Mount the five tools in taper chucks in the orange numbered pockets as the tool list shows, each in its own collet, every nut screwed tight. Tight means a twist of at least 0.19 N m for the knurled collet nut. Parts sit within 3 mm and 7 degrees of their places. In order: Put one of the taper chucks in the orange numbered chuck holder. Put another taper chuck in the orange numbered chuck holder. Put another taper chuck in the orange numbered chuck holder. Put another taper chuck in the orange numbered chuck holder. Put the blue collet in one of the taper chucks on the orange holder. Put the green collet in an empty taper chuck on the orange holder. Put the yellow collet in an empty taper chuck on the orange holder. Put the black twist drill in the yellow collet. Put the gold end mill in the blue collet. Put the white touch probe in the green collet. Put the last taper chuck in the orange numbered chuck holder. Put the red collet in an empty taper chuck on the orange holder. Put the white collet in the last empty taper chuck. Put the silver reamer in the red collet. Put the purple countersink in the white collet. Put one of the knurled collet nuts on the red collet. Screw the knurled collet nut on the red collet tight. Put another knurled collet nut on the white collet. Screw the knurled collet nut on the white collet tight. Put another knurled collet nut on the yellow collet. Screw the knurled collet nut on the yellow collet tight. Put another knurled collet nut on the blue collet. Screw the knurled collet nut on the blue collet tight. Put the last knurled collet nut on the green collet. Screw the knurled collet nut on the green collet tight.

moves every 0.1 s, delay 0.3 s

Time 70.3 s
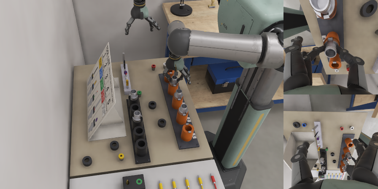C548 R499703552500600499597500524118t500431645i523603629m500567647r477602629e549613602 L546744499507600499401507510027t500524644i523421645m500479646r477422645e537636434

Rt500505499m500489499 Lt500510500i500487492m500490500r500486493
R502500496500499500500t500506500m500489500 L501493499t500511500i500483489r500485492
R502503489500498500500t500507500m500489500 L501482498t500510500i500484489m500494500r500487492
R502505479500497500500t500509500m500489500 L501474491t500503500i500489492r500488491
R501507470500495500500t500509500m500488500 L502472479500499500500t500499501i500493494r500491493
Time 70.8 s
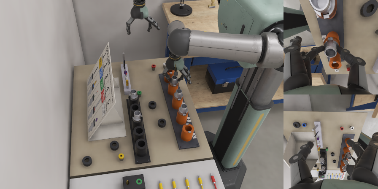C548 R499703552500600499597500524091t500442645i523603629m500551646r477602629e548613602 L546744499508600499401508510036t500528644i523417643m500475646r477417642e537636434

R501508463501493499500t500509499m500490500 L502476464500498501500r500493494
R501509458501493499500t500509499m500495500e470496474 L502482450500497501500i500497498
R501510455500493500500t500509500m500496500e470498471 L502486441500496500500
R501511456499492500500t500509500e472496468 L502487439500496500500t500499500r500499499
R502511457499492499500t500510500 L504487439500496501500
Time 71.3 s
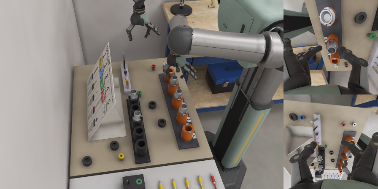C548 R498707540501600500595499532065t500452645i523603629m500535646r477602629e539609594 L546732491507600499401507509048t500534645i523399631m500469646r477399631e536628424

R502510458500493499500t500503500i500499501m500494499r500500501 L504487439499496501500
R502510458500492500500t500511498i500497503m500481495r500496503 L503488439499496501500
R501510456500492500500t500502500i500500499m500501500r500500501 L502487438500496501500e528485438
R501510457500493500500t500503500i500501499m500501501 L503487439500496500500e533485442
R501510456500492500500m500510503r500503498 L503487438499495500500
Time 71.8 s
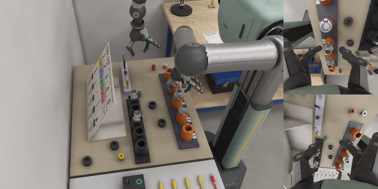C548 R498714513502600501589498546048t500464645i523602629m500529646r477603629e521608571 L546724454505600500400505500047t500533645i523398629m500469646r477398629e542620384

R502510457500492500500r500504496 L503487439499495501500
R502511457500492499500m500504500r500502498e487506456 L503487439500496501500
R501511458500493499500e490506455 L503487439500496500500
R501510458500492500500 L503487439499496500500
R501510458500492500500 L503487440499496501500e554499469
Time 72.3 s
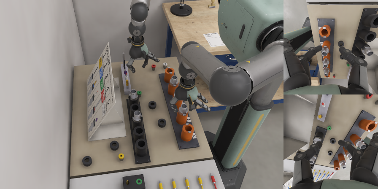C548 R498719492502600502582497558044t500467645i523603629m500529647r477601631e512610552 L547718423503600500400503492047t500533645i523398629m500469646r477398629e559614358

R500511458500493500500 L502486440499495501500e556502471
R501511458500493500500 L502487440500495501500e552507479
R501511458500492500500 L502487440499496501500e546507485
R500510460500492500500 L502487443499496501500
R500510462499493500500 L501488449499496501500
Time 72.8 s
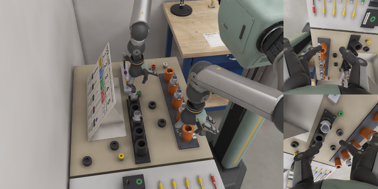C548 R497726468504600504572495569046t500467645i523603629m500531646r477602629e509615527 L547711389502600501401502484047t500533645i523398629m500469646r477398629e591614337

R500509466499494500500 L501491460499497500500
R501508473500495500500 L501493474499498500500
R500505480500496500500 L500495487
R501503488500497500500
R501501494
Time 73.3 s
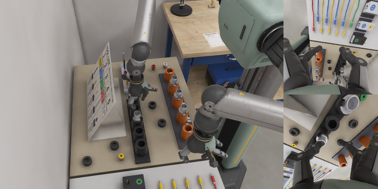C548 R497732445504600505562494578046t500467645i523603629m500531646r477602629e511621505 L548705359500600501403501477047t500533645i523398629m500469646r477398629e613619330

L501499502
R501499501499500501500
hold
hold
hold
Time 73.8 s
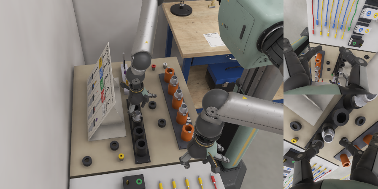C548 R497733438504600505558493581046t500467645i523603629m500531646r477602629e514624497 L548704355500600500403500477047t500533645i523398629m500469646r477398629e615619330

hold
hold
R500499503 L500499503
L500498504
R500500502
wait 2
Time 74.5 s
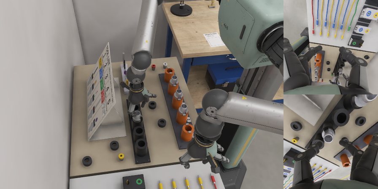C548 R497733439503600505558494581046t500467645i523603629m500531646r477602629e514623497 L548704355500600500403500477047t500533645i523398629m500469646r477398629e615619330

R499505502500499500500
R497511502t500501500m500499500
R497515502t500500501
R499517501500499500500t500506499i500497502m500491498r500498502
R500514501t500501500i500499500m500499500r500501500
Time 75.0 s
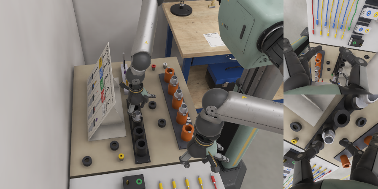C548 R496735439503600505558494582046t500467645i523603629m500531646r477602629e514624497 L548704356500600500403500477047t500533645i523398629m500469646r477398629e614619330

R501509501t500504500m500497500
R501503502t500505500i500502499m500497501
R501500502t500509501m500492501
Rt500511500m500489500
Rt500507500m500493500
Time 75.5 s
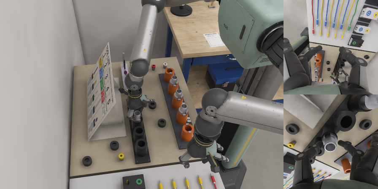C548 R495743439503600505557494582038t500471645i523602629m500527646r477602630e515630495 L548704356500600500403500477047t500533645i523398629m500469646r477398629e614619330

Rt500509496i500497502m500486494r500499501
Rt500518492i500495504m500473486r500496504
Rt500524488i500494505m500465480r500493506
Ri500494505m500467482r500492506 L501499502
Rt500526488i500494505m500465481r500493505
Rt500526489i500494505r500494505
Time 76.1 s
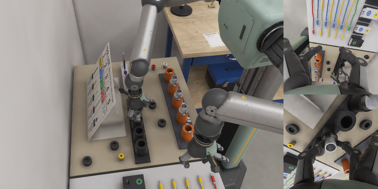C548 R495743439503600505557494582025t500477645i523599632m500519646r477600632e514630495 L548704355500600500403500477047t500533645i523398629m500469646r477398629e614619330

Ri500493505r500493504
Ri500494504r500493504
R501497502
R501487502i500497502r500493504
R501475501i500497502r500493503
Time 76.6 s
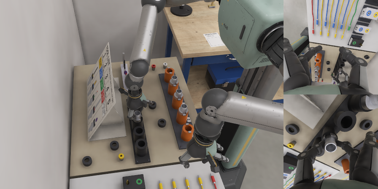C548 R495743439503600505557494582024t500477644i523592638m500519646r477590639e514630495 L547704356500600500403500477047t500533645i523398629m500469646r477398629e614619330

R501465501
R502460501
R502458501500501500500m500464481r500498501
R506460500500503500500
R518471498500509500500e503483501
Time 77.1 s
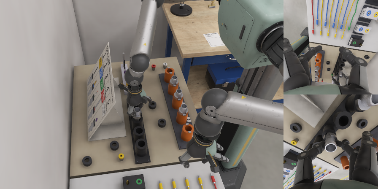C548 R495734439503600505557494582024t500478644i523586642m500519646r477580644e514624497 L547704356500600500403500477047t500533645i523398629m500469646r477398629e614619330

R531481495500515500500
R543488492500520499500
R550492490500524499500
R554496490500526500500
R554498490501526500500
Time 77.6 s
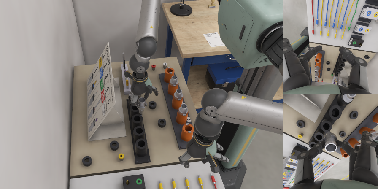C548 R503717437503600504567495574024t500478644i523585642m500519646r477578645e514613500 L547704356500600500403500477047t500533645i523398629m500469646r477398629e614620330

R554500490501526499500e504510485
R553501490500526499500e508502481
R552503491500525500500e509502480
R548504492500523500500e510510478
R539505493500519499500e507513483
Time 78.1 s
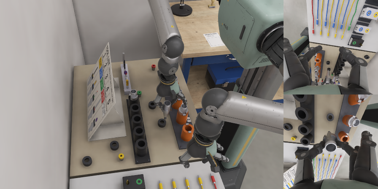C548 R531716431505600502594494534024t500478644i523585642m500519646r477578645e515618497 L548704356500600500403500477047t500533645i523398629m500469646r477398629e614619330

R531506495500515499500
R519510498500510500500
R510511500500505500500
R504507501
hold
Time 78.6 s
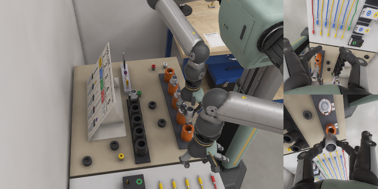C548 R554720425506600500600494496024t500478644i523585642m500519646r477578645e519622487 L548704356500600500403500477047t500533645i523398629m500469646r477398629e614619330

hold
hold
hold
R501504501499500500500
R500511501
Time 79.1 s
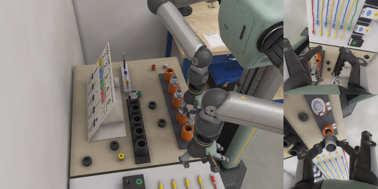C548 R556724425506600500599494491024t500478644i523585642m500519646r477578645e520625485 L547704356500600500403500477047t500533645i523398629m500469646r477398629e614619330

R499517501499500500500
R498520501499499500500
R500522501499499500500
R500522501
R501519501
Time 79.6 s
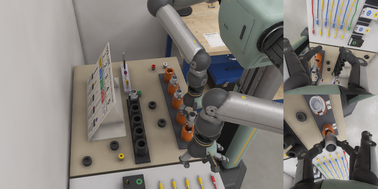C548 R556729425506600499599494491024t500478644i523585642m500519646r477578645e520629485 L548704356500600500403500477047t500533645i523398629m500469646r477398629e614619330

R501516502
R501511502
R501507501
R501504502
hold
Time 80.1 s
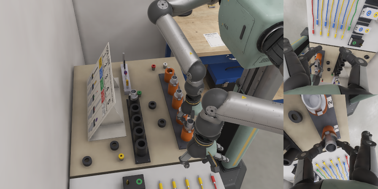C548 R556741425506600499600494492024t500478644i523585642m500519646r477578645e521637484 L548704356500600500403500477047t500533645i523398629m500469646r477398629e614619330

hold
R501499502
R501495502
R501492502
R501490502
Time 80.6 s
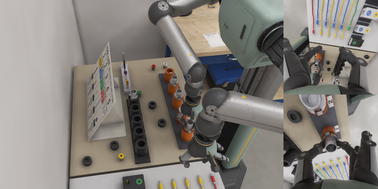C548 R556742424505600498600495492024t500478644i523585642m500520646r477578645e521637483 L548704356500600500403500477047t500533645i523398629m500469646r477398629e614619330

R501492502
hold
L501499501
hold
hold
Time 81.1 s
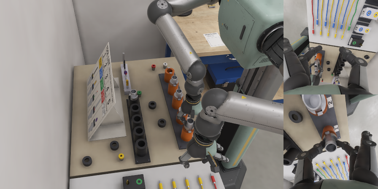C548 R556740425506600498600494492024t500478644i523585642m500519646r477578645e520636484 L548704356500600500403500477047t500533645i523398629m500469646r477398629e614619330

hold
R501503501
R500507500499499499500
R500507500
R500505501e501501499
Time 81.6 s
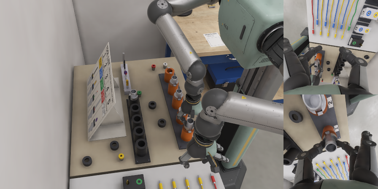C548 R556740425506600498600494492024t500478644i523585642m500519646r477578645e520636484 L547704355500600500403500477047t500533645i523398629m500469646r477398629e614619330

R500502501500499500500
hold
hold
hold
R501499502t500519493i500501500m500471486
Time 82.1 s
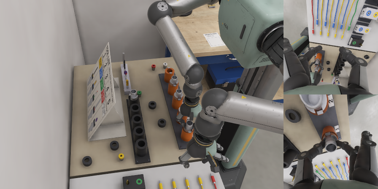C548 R555744424507600498600493494024t500478644i523585642m500519646r477578645e521637484 L547704356500600500403500477047t500533645i523398629m500469646r477398629e614619330

Rt500507498m500489497
Rt500499500i500499500m500500501
Ri500499500m500501500
R501499501t500499500i500502499
Ri500502499m500500499
Rt500498499m500502499
R501497502t500493500i500504497m500508500r500508496
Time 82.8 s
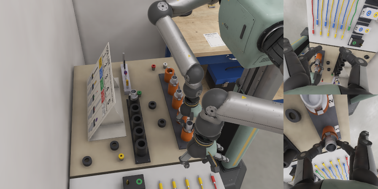C548 R555743424507600498600493494028t500476644i523581645m500522647r477578645e521637484 L548704356500600500403500477047t500533645i523398629m500469646r477398629e614619330

R501488502t500489500i500511492m500510500r500516491
R499477503t500496501i500510493m500503501r500517490
R492470511500498500500i500517487m500501500r500515490
R484469520500496500500t500502500i500514489r500510492
R474472531500493500500t500502500r500508494
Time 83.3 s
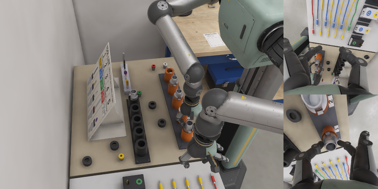C548 R555741424507600498600493494039t500471644i523585643m500527646r477584642e520636484 L547704355500600500403500477047t500533645i523398629m500469646r477398629e614619330

R467475539500491500500i500506495
R464477542499491500500i500506495r500503498e484475549
R465478543500491499500e489476548
R464479544500490500500e493478548
R463479544500490500500
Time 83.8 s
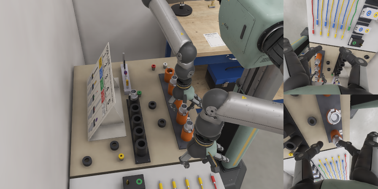C548 R544726437507600498600493504041t500470645i523597634m500528646r477602630e513624500 L548704356500600500403500477047t500533645i523398629m500469646r477398629e614619330

R464480544500490500500
R463482544500490500500
R462483545500490500500
R462484545500490500500e508485540
R463484544500490500500
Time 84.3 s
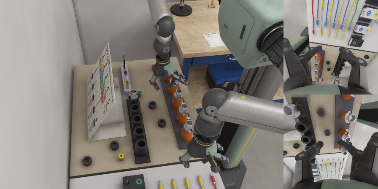C548 R524714460508600499597493522040t500470645i523602629m500528646r477603629e509612528 L548704356500600500403500477047t500533645i523398629m500469646r477398629e614619330

R463485544500490500500
R462487546500490500500
R461488546500490501500
R462489545500489501500e510491519
R462490546500489500500
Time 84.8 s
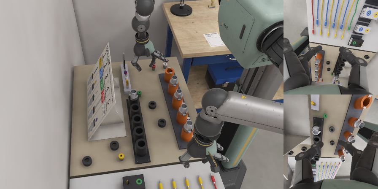C548 R503706485509600500591492541040t500470645i523602629m500528646r477603629e514605551 L548704356500600500403500477047t500533645i523398629m500469646r477398629e614619330

R461490546500490500500
R461492546500490500500
R461494546500489500500
R462495546500489501500
R462496546500490501500e497497491
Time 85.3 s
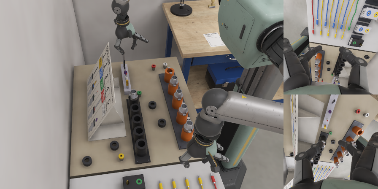C548 R481700510509600501581492558040t500470645i523602629m500528646r477603629e519602564 L548704356500600500403500477047t500533645i523398629m500469646r477398629e614619330

R463497544501490500500e493501484
R467500538501491501500e490508484
R475508530500493501500e489516488
R485523520500495500500e489523491
R494536509e490530496
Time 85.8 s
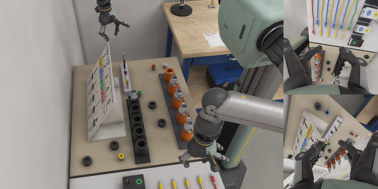C548 R460697535509600502568492573040t500470645i523602629m500528646r477603629e519602562 L547704356500600500403500477047t500533645i523398629m500469646r477398629e614619330

R499544503e492533500
R502547501500500501500e493533500
R503548500e494534499
R501547500e493537496
R501547501e495539491
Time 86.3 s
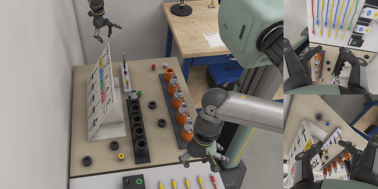C548 R452712544510599503562492578040t500470645i523602629m500528646r477603629e514614559 L547704356500600500403500477047t500533645i523398629m500469646r477398629e614619330

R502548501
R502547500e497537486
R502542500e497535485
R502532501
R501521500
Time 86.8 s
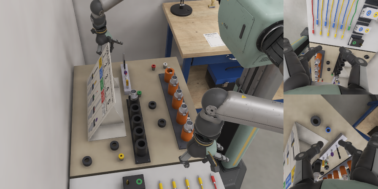C548 R452738544510599503562492578040t500470645i523602629m500528646r477603629e511633557 L547704356500600500403500477047t500533645i523398629m500469646r477398629e614619330

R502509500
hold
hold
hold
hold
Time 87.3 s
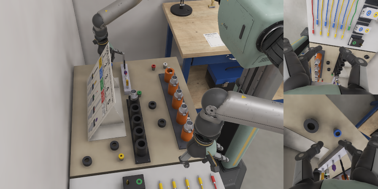C548 R452754544509600503562492578040t500470645i523602629m500528646r477603629e511645552 L547704356500600500403500477047t500533645i523398629m500469646r477398629e614619330

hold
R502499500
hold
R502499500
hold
